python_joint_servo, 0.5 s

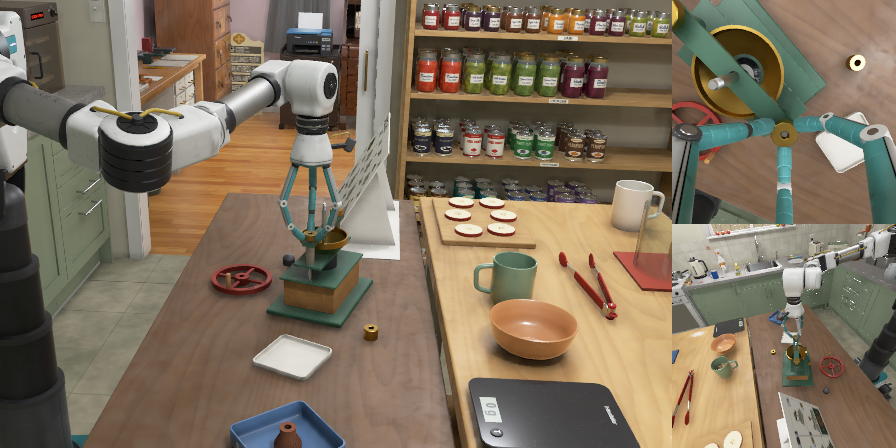R joints 73 30 -71 93 75 -101 155, 627 -127 178, 0 0 -100, -11 -99 0, 21, tips 0 -17 198, 15 8 199, -14 9 199. Torso joints 476. Base. Camera 564 -1395 700, 8 93 -37, 100 -8 3
arm.servo_j([1.273, 0.531, -1.233, 1.616, 1.314, -1.759, 2.702])
arm.gripper.move(0.021)
arm.move_thumb(0.000, -0.017, 0.198)
arm.move_index(0.015, 0.008, 0.199)
arm.move_middle(-0.014, 0.009, 0.199)
torso.move(0.476)
base.move(0.000, 0.000, 0.000)

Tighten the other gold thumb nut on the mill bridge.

arm.servo_j([1.266, 0.530, -1.222, 1.615, 1.307, -1.766, 2.867])
arm.gripper.move(0.030)
arm.move_thumb(0.000, -0.021, 0.199)
arm.move_index(0.019, 0.011, 0.199)
arm.move_middle(-0.019, 0.011, 0.199)
